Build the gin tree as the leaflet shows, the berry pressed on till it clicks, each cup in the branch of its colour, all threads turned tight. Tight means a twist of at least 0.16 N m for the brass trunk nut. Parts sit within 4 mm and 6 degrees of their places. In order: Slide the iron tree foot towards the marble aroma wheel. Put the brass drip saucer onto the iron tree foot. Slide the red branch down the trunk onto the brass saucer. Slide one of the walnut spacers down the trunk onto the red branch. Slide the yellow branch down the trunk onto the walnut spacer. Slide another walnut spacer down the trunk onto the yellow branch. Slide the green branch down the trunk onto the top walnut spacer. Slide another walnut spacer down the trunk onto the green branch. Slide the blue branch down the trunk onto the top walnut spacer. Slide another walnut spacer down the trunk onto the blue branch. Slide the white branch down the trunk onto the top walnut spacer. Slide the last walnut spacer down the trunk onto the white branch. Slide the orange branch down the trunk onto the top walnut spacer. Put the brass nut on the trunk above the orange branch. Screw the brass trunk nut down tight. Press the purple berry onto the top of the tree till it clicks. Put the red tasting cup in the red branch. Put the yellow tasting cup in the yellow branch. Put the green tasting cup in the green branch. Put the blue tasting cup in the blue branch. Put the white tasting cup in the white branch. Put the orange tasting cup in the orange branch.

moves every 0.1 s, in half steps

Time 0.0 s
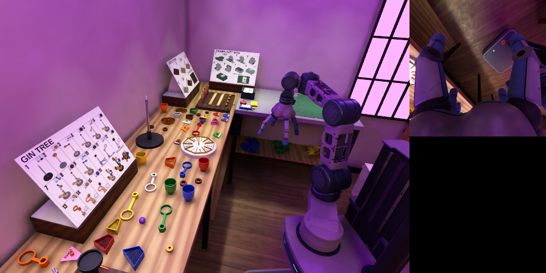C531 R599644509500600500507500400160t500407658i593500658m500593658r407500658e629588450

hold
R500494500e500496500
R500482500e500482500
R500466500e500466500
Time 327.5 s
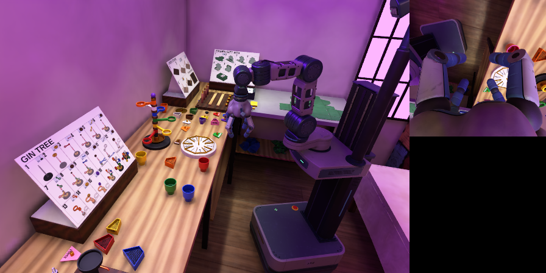C531 R545635496506600507431499572072t500455657i546500657m500545657r455500658e610564506

B511500448
R498500504 B513499439
B514499432
B515499429
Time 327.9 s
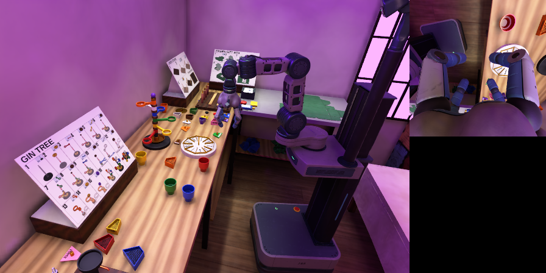C531 R535635520507600505445499584072t500455657i546500657m500545657r455500658e602564518

B515499429
B514499431
B513499437
B511499446
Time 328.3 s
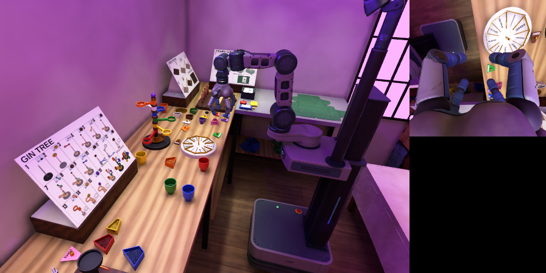C531 R531635549508600504464500593072t500455657i546500657m500545657r455500658e595564533

B509500457
B506500469
R501500498 B503500482
B504500495
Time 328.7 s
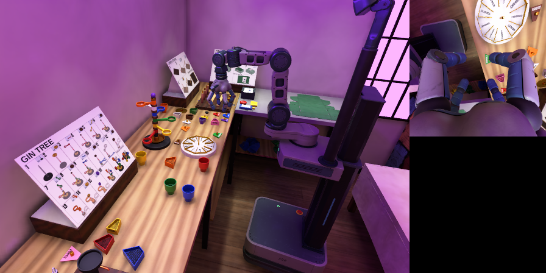C531 R531635564509600503474500597072t500455657i546500657m500545657r455500658e593564541

R500500496 B511500504
B523500509
B535500512
B546501515
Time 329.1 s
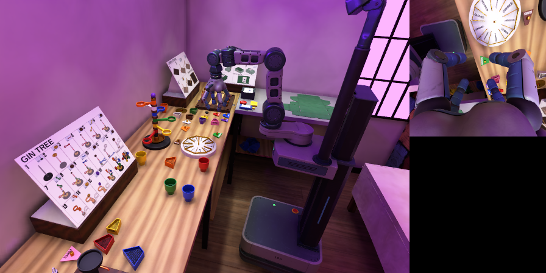C531 R521635564508600503472499596072t500455657i546500657m500545657r455500658e584564543

B554501517
B559501517
B561501518
B561501519
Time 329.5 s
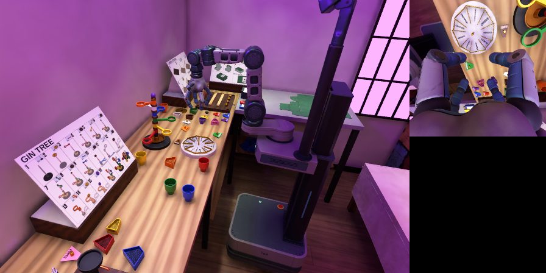C531 R495635565508600503467500594072t500455657i546500657m500545657r455500658e559564547

B558501517
B552501515
R502498501 B544501513
B533500509
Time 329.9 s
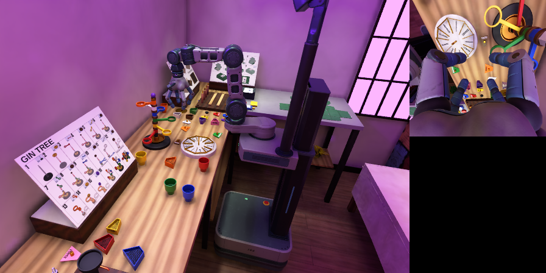C531 R471635565508600504462500593072t500455657i546500657m500545657r455500658e536564550

B521500505
B509500503
hold
hold
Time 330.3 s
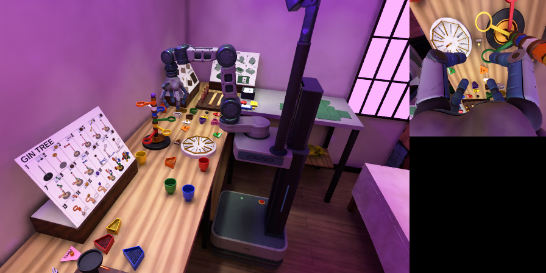C531 R466635565508600504461500592072t500455657i546500657m500545657r455500658e531564551

hold
hold
R508508486501496498500
R519518469501488498500
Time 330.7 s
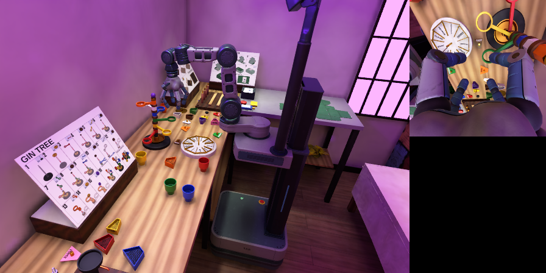C531 R467635564509600504461500592072t500455657i546500657m500545657r455500658e531564550

R532532444500480496500
R545544423499472493500
R550552410499468493500
R554556406499466491500
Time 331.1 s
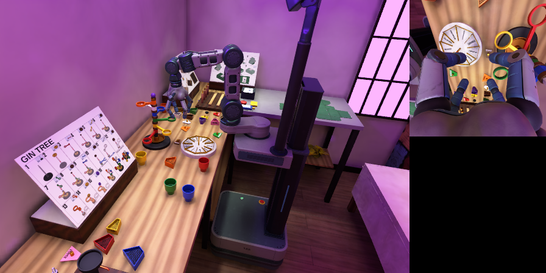C531 R474643552511599506446501584072t500455657i546500657m500545657r455500658e538563545

R555556404498464490500
R555556404498464490500
R557556404497466492500
R557556404495466491500
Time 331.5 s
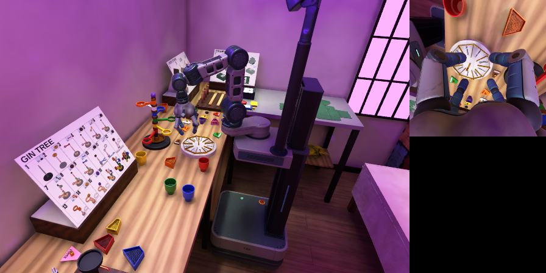C531 R487656529516598509425507566072t500455657i546500657m500545657r455500658e541563538

R554556406496466490500
R554556406496466490500
R553554407496468490500
R550550417495470491500
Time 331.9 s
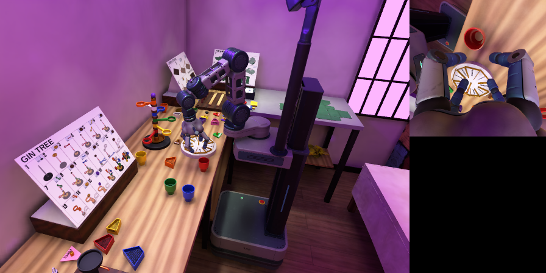C531 R499668508521597512412514545072t500455657i546500657m500545657r455500658e538564528

R537538437494476493500
R523524460495486496500
R510510480496494498500
R502502494498498499500
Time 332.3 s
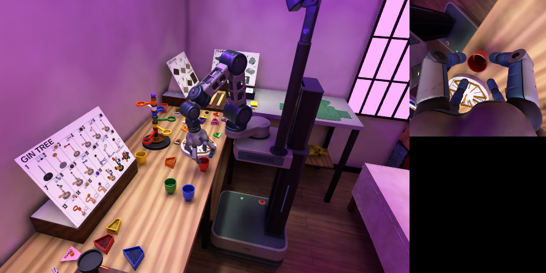C531 R505674499523597512407518533072t500455657i546500657m500545657r455500658e535565522

hold
hold
hold
R504514502
